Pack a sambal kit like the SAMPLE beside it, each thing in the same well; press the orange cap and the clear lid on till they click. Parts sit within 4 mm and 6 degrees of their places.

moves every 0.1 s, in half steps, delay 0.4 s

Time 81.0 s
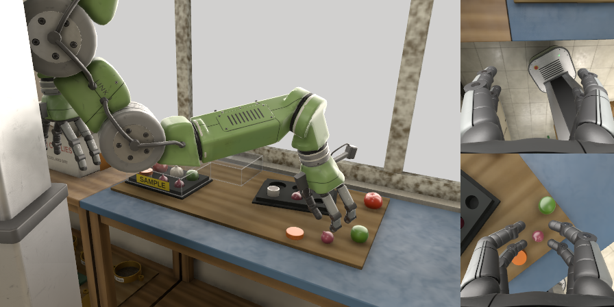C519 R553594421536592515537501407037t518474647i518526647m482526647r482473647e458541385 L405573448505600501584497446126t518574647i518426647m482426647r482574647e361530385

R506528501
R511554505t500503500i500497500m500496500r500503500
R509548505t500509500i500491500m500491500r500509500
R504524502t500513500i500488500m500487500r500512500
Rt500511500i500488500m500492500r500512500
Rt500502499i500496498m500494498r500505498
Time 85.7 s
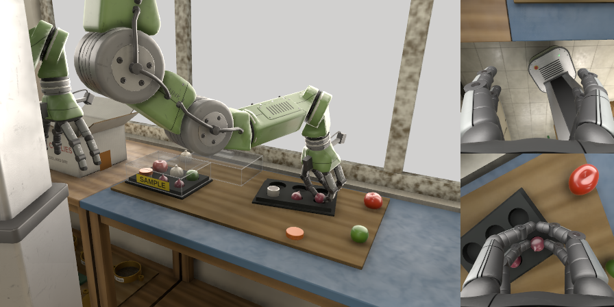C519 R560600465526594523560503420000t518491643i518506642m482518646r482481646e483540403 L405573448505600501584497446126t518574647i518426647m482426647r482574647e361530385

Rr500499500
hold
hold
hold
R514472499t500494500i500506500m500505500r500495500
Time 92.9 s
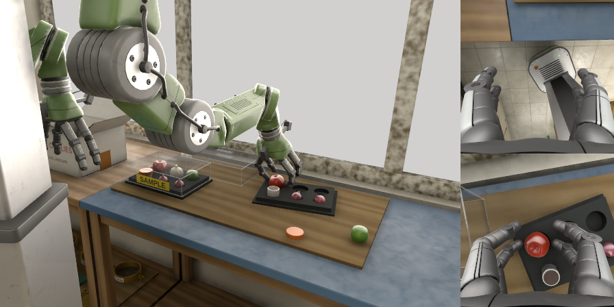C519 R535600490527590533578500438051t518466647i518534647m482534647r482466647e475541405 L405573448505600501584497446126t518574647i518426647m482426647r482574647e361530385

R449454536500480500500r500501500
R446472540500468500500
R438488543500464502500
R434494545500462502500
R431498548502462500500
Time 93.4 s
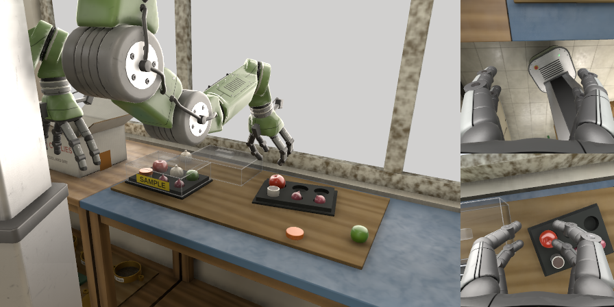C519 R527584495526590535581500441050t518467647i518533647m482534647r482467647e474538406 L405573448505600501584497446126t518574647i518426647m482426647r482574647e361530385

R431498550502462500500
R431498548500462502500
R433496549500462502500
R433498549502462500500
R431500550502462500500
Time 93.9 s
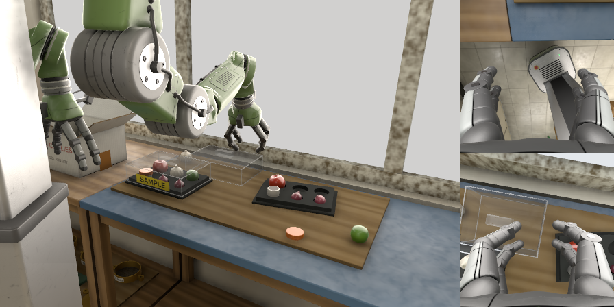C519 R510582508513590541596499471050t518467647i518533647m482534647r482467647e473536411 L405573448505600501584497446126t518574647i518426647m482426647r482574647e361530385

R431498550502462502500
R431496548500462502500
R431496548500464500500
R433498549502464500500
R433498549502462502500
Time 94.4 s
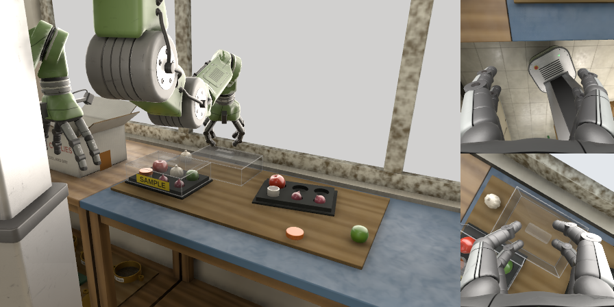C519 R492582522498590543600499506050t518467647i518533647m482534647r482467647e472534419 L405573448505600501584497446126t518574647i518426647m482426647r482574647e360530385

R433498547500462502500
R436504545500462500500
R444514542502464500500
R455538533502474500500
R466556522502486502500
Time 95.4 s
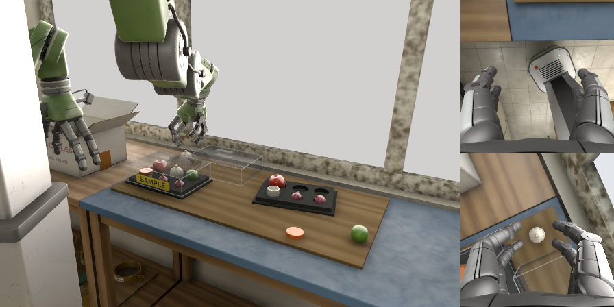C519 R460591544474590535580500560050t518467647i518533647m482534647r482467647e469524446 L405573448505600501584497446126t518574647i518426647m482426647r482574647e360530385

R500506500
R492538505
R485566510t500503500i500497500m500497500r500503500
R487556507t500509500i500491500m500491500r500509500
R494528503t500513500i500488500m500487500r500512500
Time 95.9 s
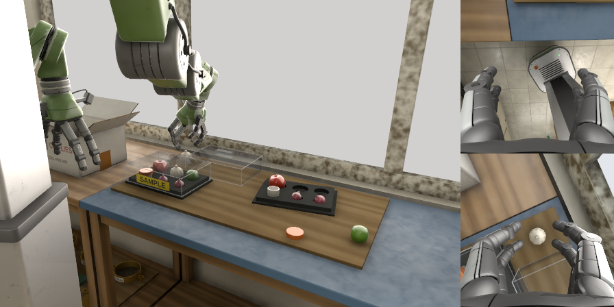C519 R460592544474590535580500560050t518467647i518533647m482534647r482467647e469524446 L405573448505600501584497446126t518574647i518426647m482426647r482574647e360530385

Rt500511500i500488500m500487500r500512500
Rt500503499i500496499m500495499r500505499
Rt500503498i500493497m500490496r500510496
R500500498t500506496i500489495m500483493r500516494
Rt500507497i500489496m500482494r500517494
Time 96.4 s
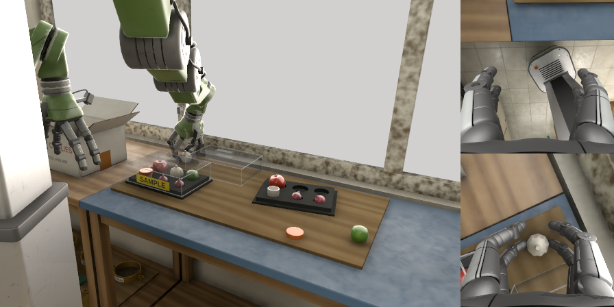C519 R458603547474590535580500560031t518478647i518524647m482526647r482474647e469523451 L405573448505600501584497446126t518574647i518426647m482426647r482574647e360530385

R500498500
Rt500501500i500498499m500484495
hold
hold
hold
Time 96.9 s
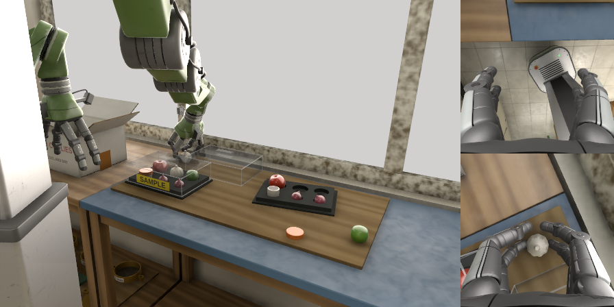C519 R458603546474590535580500560009t518486643i518511642m482525646r482475646e469523451 L405573448505600501584497446126t518574647i518426647m482426647r482574647e360530385

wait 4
R509462491
R520426484e507514467
R528408479e510512465
R533414474
R550428463500506500500
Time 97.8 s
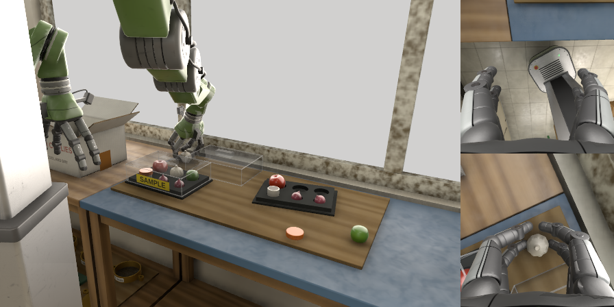C519 R458603546474590535580500560008t518486643i518510642m482525646r482475646e469523451 L405573448505600501584497446126t518574647i518426647m482426647r482574647e360530385

R567446451498512500500
R580468443498518500500
R590486438500520500500
R594498434498522500500
R594498434498522500500
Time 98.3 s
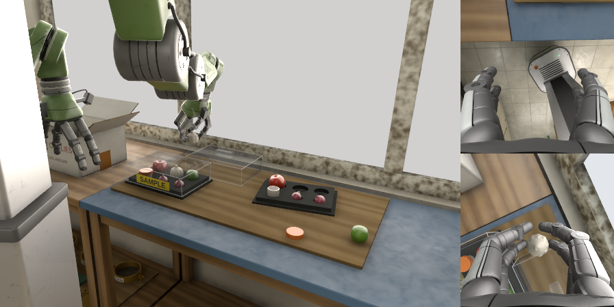C519 R466584541474590536581500558008t518486643i518510642m482525646r482475646e471526441 L405573448505600501584497446126t518574647i518426647m482426647r482574647e360529385

R592500434500522500500
R592500434500520498500
R592498434500520498500
R592498436500522498500
R592500436498522500500
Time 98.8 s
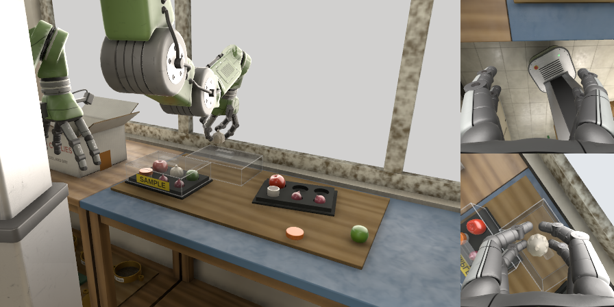C519 R490580525481590540591500543008t518486643i518510642m482525646r482475646e477531427 L405573448505600501584497446126t518574647i518426647m482426647r482574647e360529385

R590498436498522500500
R592498436500520500500e517508474
R590498436500520498500e520508478
R590500436500522498500e520504480
R588504438500522498500e520500482
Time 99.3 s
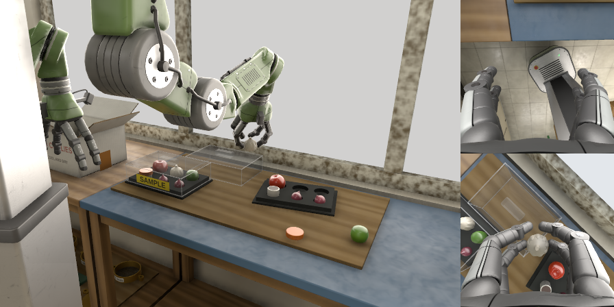C519 R514580508489590543597500524008t518486643i518510642m482525646r482475646e481533416 L405573448505600501584497446126t518574647i518426647m482426647r482574647e360529385

R575528446498518500500e519508486 Le500498500
R558552458498514500500
R533576474500508498500
R511580489
R500552496
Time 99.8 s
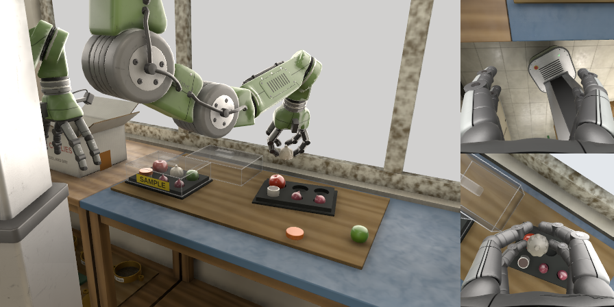C519 R539580491498590544600500505008t518486643i518510642m482525646r482475646e486535410 L405573448505600501584497446126t518574647i518426647m482426647r482574647e360530385

R496518498
hold
hold
hold
hold
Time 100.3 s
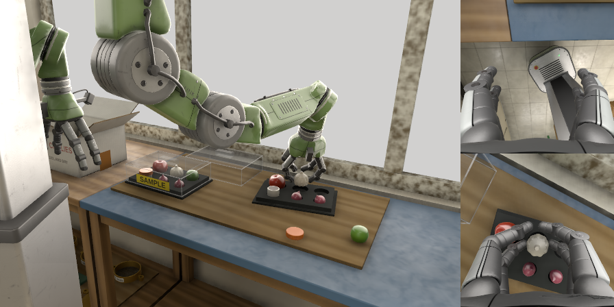C519 R548597485500590544600500499008t518486643i518510642m482525646r482475646e488539408 L405573448505600501584497446126t518574647i518426647m482426647r482574647e360530385

hold
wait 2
R500502500
R500508500
R500510500
R498506498
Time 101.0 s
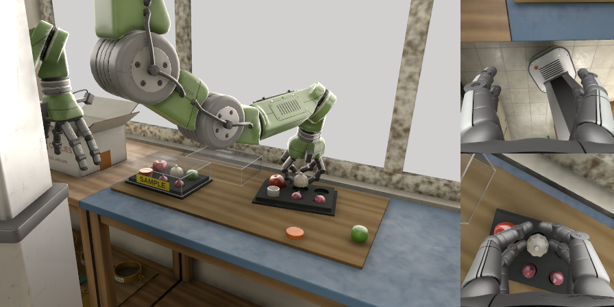C519 R547597486501590544600500499008t518486643i518510642m482525646r482475646e488539408 L405573448505600501584497446126t518574647i518426647m482426647r482574647e360530385

R498502498t500496501i500505502m500489497r500511497
R498502498t500489502i500514504m500498499r500502499
Rt500484503i500519504m500505500r500495500
Ri500516503m500506500r500495500
Rr500495500
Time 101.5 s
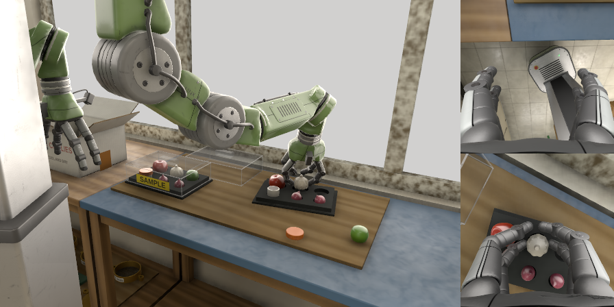C519 R548599486501590544600500499008t518486643i518510642m482525646r482475646e488539408 L405573448505600501584497446126t518574647i518426647m482426647r482574647e360530385

Rr500497500
Rm500501500r500499500
hold
hold
hold
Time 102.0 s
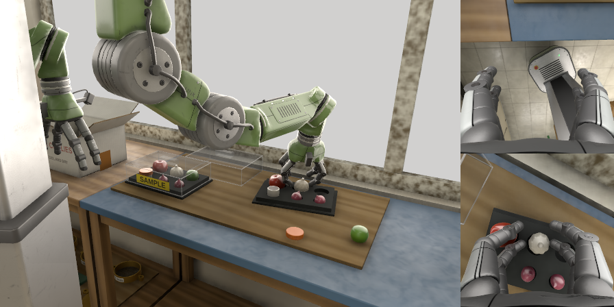C519 R548600486501590544600500499043t518470647i518529646m482530646r482470647e488539408 L405573448505600501584497446126t518574647i518426647m482426647r482574647e360530385

hold
hold
hold
hold
hold
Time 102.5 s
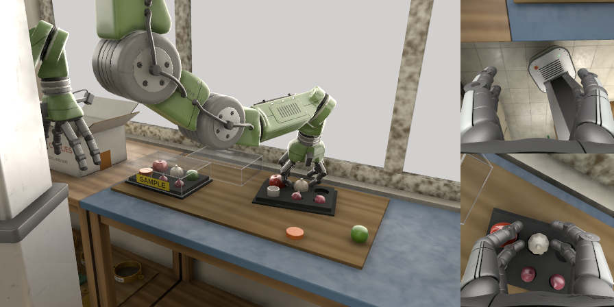C519 R548600486501590544600500499045t518470647i518530647m482531646r482469647e488539408 L405573448505600501584497446126t518574647i518426647m482426647r482574647e360530385

R498458498
R498426498
R500440498
R498478498
hold
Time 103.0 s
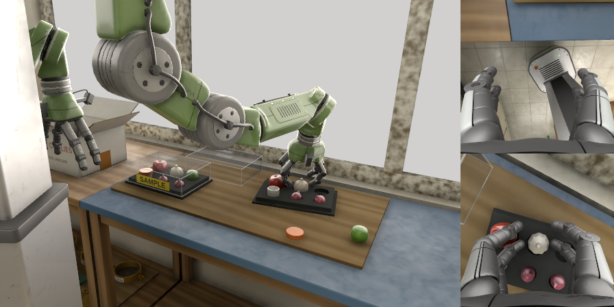C519 R548600486501590544600500499045t518470647i518530647m482531646r482469647e488539408 L405573448505600501584497446126t518574647i518426647m482426647r482574647e360530385

hold
hold
hold
Rt500497501i500503501m500502501r500498501
Rt500487503i500513503m500512503r500488503
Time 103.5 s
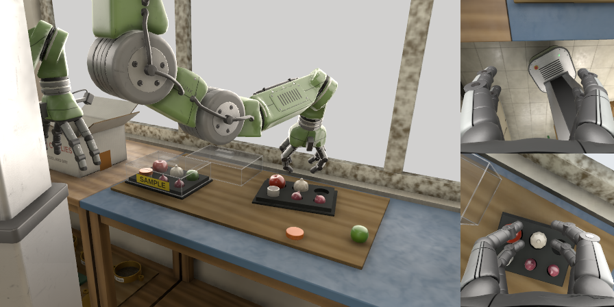C519 R548590486501590544600500499045t518470647i518530647m482531646r482469647e488537408 L405573448505600501584497446126t518574647i518426647m482426647r482574647e360530385

Rt500472503i500528503m500527503r500473503
Rt500466500i500534500m500536500r500467500
Rt500472498i500531497m500531497r500469497
Rt500484497
Rt500491498
hold
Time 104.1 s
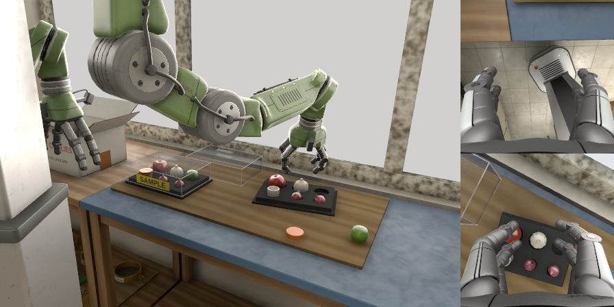C519 R548590486501590544600500499071t518456650i518543650m482543650r482457650e488537408 L405573448505600501584497446126t518574647i518426647m482426647r482574647e360530385

hold
R500492498500508500500t500512500i500495500m500495500r500505500
R502488498500518500500t500513500i500489500m500489500r500511500
R502488498500528500500t500511500i500489500m500488500r500511500
R500492496500534500500t500507499i500490499m500489499r500510499
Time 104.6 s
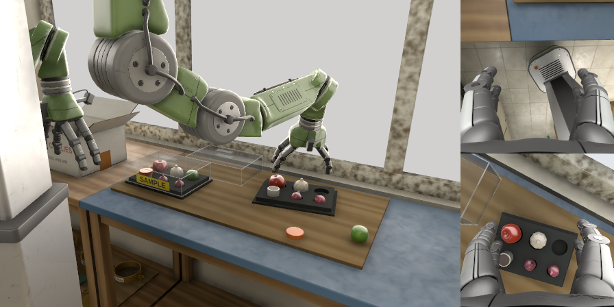C519 R548590486501590544600500499126t518426647i518573647m482573647r482427647e488537408 L405573448505600501584497446126t518574647i518426647m482426647r482574647e360530385

R500496496500538500500t500506499i500490499m500489499r500510499
R500498498500538500500i500489500m500489500r500511500
R502496498500538500500t500505500i500488500m500487500r500512500
R502498498498538500500t500507501i500488498m500487496r500512498
R502498498498538500500t500508501i500488494m500488492r500512494
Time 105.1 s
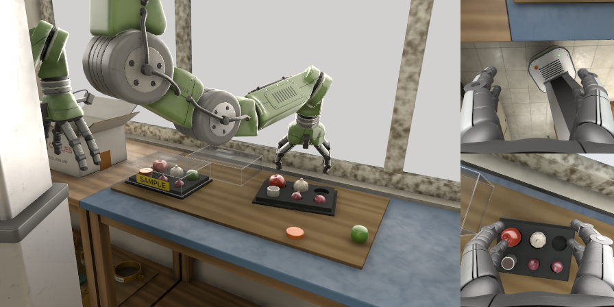C519 R549588486509590543598500480106t518439647i518561647m482560647r482439647e486537407 L405573448505600501584497446126t518574647i518426647m482426647r482574647e360530385

R502498498500538500500t500508500i500487488m500487486r500513488
R500500498500538500500t500508498i500488486m500490488r500512486
R500502498500538500500t500508493i500496493m500496493r500504493
R500502498500538500500t500509490i500497495m500498497r500503495
R502504498500538500500t500510487
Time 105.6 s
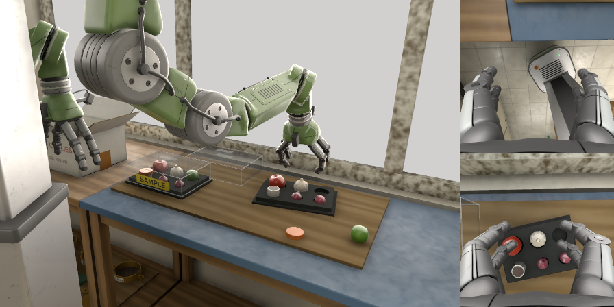C519 R550588485522590536585500448077t518449647i518543644m482540643r482457644e483537407 L405573448505600501584497446126t518574647i518426647m482426647r482574647e360530385

R502504500500536500500t500510494i500497498m500497498r500503498
R502508500498534500500t500509500i500488495m500488495r500512495
R500514498498520500500t500498502i500500499m500501500r500500499
R502522496500508500500t500500496i500503501r500497501
R502526496t500498495i500506502m500506502r500494502
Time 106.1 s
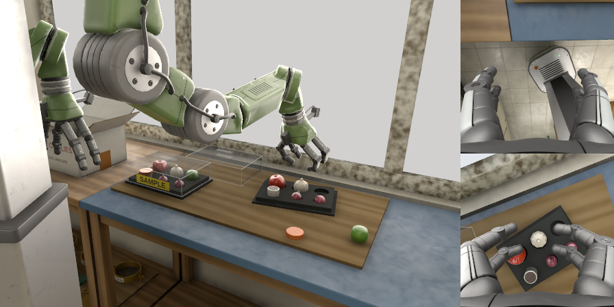C519 R551589485533591527562500422051t518464637i518531631m482531631r482469631e481537409 L405573448505600501584497446126t518574647i518426647m482426647r482574647e360530385

R500524498t500501496
R498514498
hold
hold
hold
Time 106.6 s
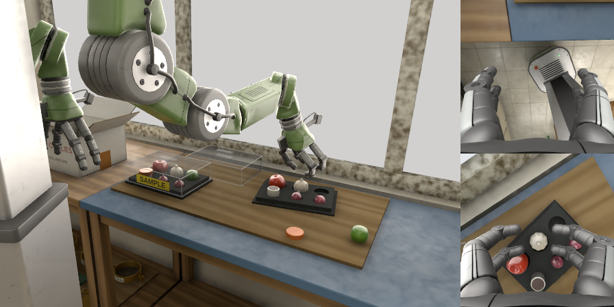C519 R551594485537591520548500412045t518469632i518530630m482530630r482470630e482537411 L405573448505600501584497446126t518574647i518426647m482426647r482574647e360530385

R502512500
R504526500
R504532500
R504528500t500501499i500497500m500497500r500503500
R502520498t500507499i500492500m500492500r500508500
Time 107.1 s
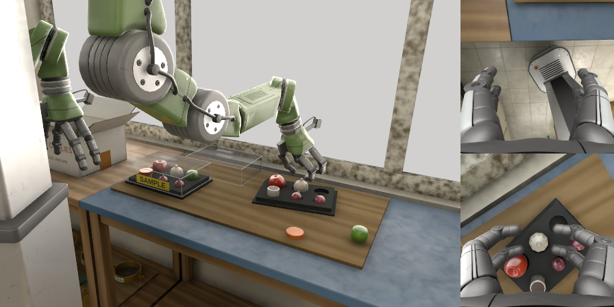C519 R551596485537591520549500413045t518469631i518531631m482530630r482470630e481538411 L405573448505600501584497446126t518574647i518426647m482426647r482574647e360530385

R500512498t500511500i500488500m500488500r500512500
Rt500502500i500499500m500499500r500501500
Rt500501499i500498498m500498498r500502498
R498500498t500501498i500497497m500494496r500506496
Rt500504498i500493496m500492496r500508496
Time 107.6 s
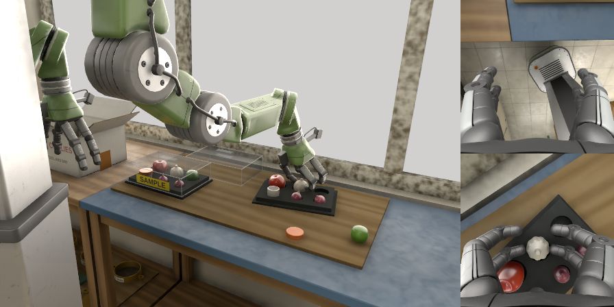C519 R553604485536591520549500413037t518473630i518526631m482526630r482474631e482539412 L405573448505600501584497446126t518574647i518426647m482426647r482574647e360530385

Ri500495498
hold
hold
hold
hold
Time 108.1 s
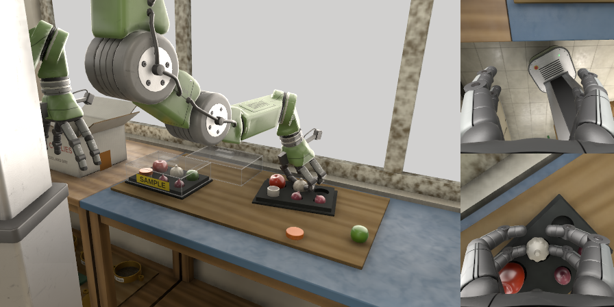C519 R553604485537591520549500413025t518478629i518519627m482524629r482476629e482539412 L405573448505600501584497446126t518574647i518426647m482426647r482574647e360530385

R500494498
R500492498
hold
hold
hold
hold
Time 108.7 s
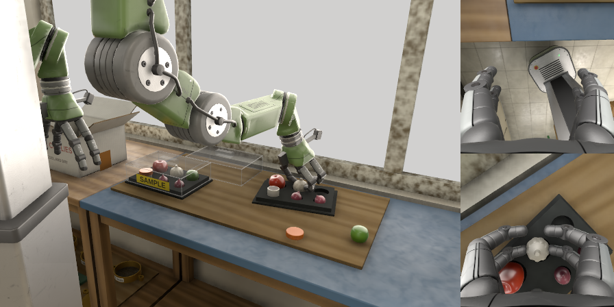C519 R553604485537591520549500413022t518479628i518517627m482524629r482476629e482539412 L405573448505600501584497446126t518574647i518426647m482426647r482574647e360530385

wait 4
R496498496
R495500494
R496502496
hold
R498500498t500498501i500503502m500496499r500504499
Rt500494502i500509503m500502500r500498500
Rt500491502i500512503m500506501r500494501
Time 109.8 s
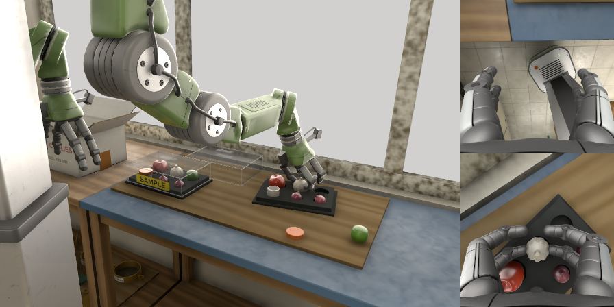C519 R552604485537591520549500413022t518479628i518517627m482524629r482476629e482539411 L405573448505600501584497446126t518574647i518426647m482426647r482574647e360530385

Rt500492502i500510502m500507501r500493501
hold
Rt500498500
Rm500501500r500499500
Ri500501500
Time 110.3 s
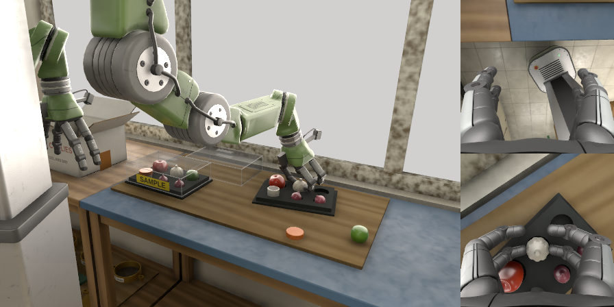C519 R552604484537591520549500413035t518474630i518524630m482526630r482474630e482539411 L405573448505600501584497446126t518574647i518426647m482426647r482574647e360530385

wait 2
R500474498
R500452498
R498440498
R498446498
R498464500
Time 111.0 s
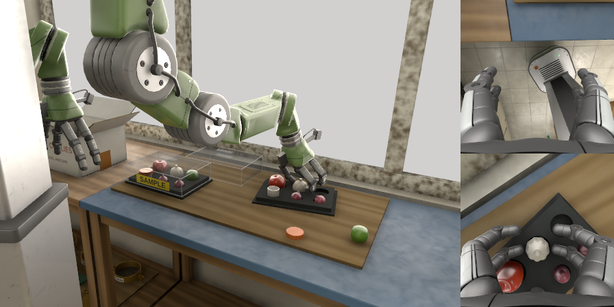C519 R552604484536591520549500413046t518469630i518531630m482531630r482469630e482539411 L405573448505600501584497446126t518574647i518426647m482426647r482574647e360530385

R500486500
hold
hold
hold
Rt500496506i500505506m500505506r500495506
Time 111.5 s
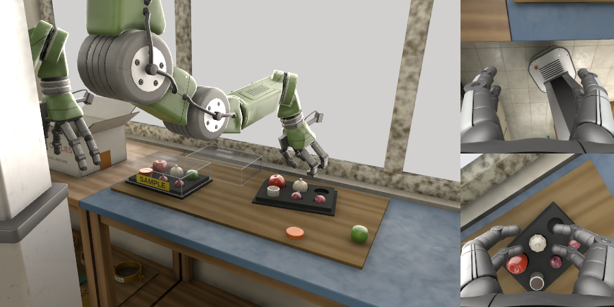C519 R552592484537591521549500413046t518469630i518531630m482531630r482469630e482536411 L405573448505600501584497446126t518574647i518426647m482426647r482574647e360530385

Rt500485513i500519514m500518514r500482514
Rt500470516i500533516m500533516r500467516
Rt500467510i500536509m500535509r500464509
Rt500476504i500524503m500524503r500476503
Rt500486499i500511499r500489499
Rt500493499i500503500r500497500
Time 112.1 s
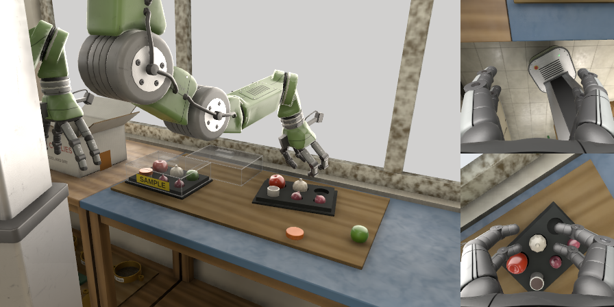C519 R552592484537591520549500413058t518463637i518537637m482538637r482462637e482536411 L405573448505600501584497446126t518574647i518426647m482426647r482574647e360530385

Rm500501500
R499496494t500504500i500497500m500497500r500503500
R505488475t500512500i500491500m500492500r500509500
R513478452500502500500t500512500i500488500m500489500r500512500
R516482438500504500500t500509500i500489500m500489500r500511500
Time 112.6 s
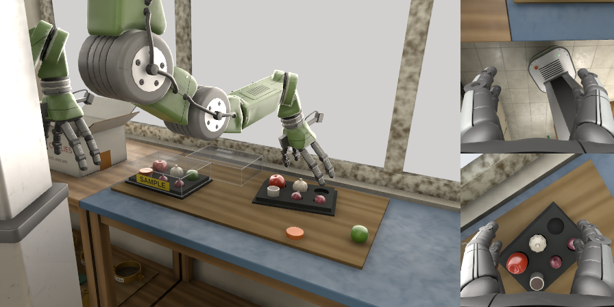C519 R552592485537591520549500413126t518427647i518573646m482574647r482426647e482536411 L405573448505600501584497446126t518574647i518426647m482426647r482574647e360530385

R517490434500504500500t500506500i500489500m500490500r500511500
R519498432500504500500t500505500i500489500m500490500r500511500
R521498431500504500500t500505500i500489500m500489500r500511500
R521500431498506500500t500506500i500489500m500490500r500511500
R519498434t500507500i500489500m500489500r500511500
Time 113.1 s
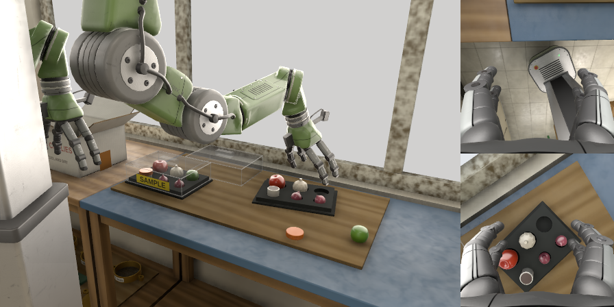C519 R555589476537591520547500412107t518439647i518562647m482562647r482438647e480537406 L405573448505600501584497446126t518574647i518426647m482426647r482574647e360530385

R519500432500504500500t500508500i500489500m500489500r500511500
R519498432500504498500t500508500i500488500m500489500r500511500
R519498432500506498500t500508500i500490500m500489500r500511500
R519498432t500508500i500495500m500495500r500505500
R521498431498504500500t500508500i500496500m500495500r500504500
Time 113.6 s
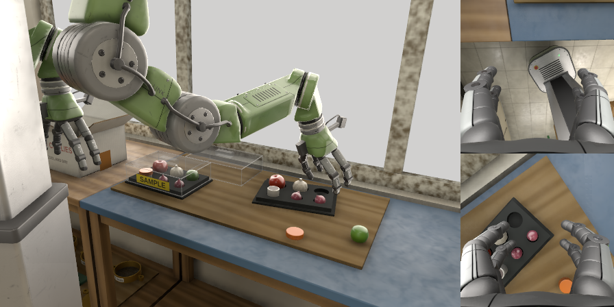C519 R560589459537591518544500410081t518448647i518545647m482547647r482454647e477538398 L405573448505600501584497446126t518574647i518426647m482426647r482574647e361530385

R521498433498504500500t500503499m500498499
R519500434500506500500t500507498i500487497m500486497r500514497
R519504432500506500500t500502500i500499500m500498500r500501500
R518514438t500505500i500502500
R515524448498502500500m500505501
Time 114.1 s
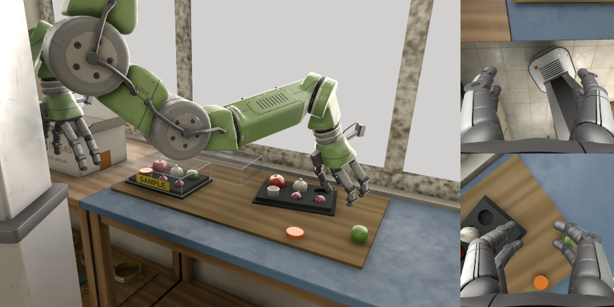C519 R566589441538591517541500409057t518461647i518534647m482535647r482466647e474539393 L405573448505600501584497446126t518574647i518426647m482426647r482574647e361530385

R507520469
hold
hold
hold
hold
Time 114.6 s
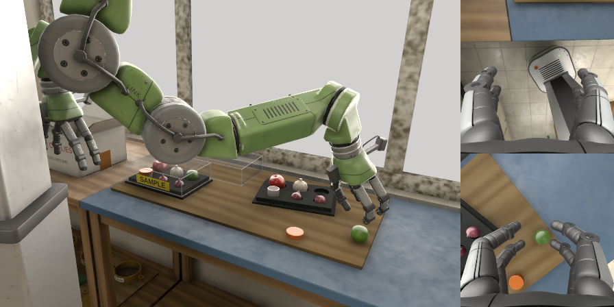C519 R570592424538591516538500407048t518467646i518531646m482531647r482469647e474539390 L405573448505600501584497446126t518574647i518426647m482426647r482574647e360530385

R504528500
R510554501t500502500i500498500m500497500r500503500
R508548501500502500500t500508500i500492500m500492500r500509500
R504522502t500511500i500488500m500488500r500513500
Rt500511500i500488500m500488500r500512500
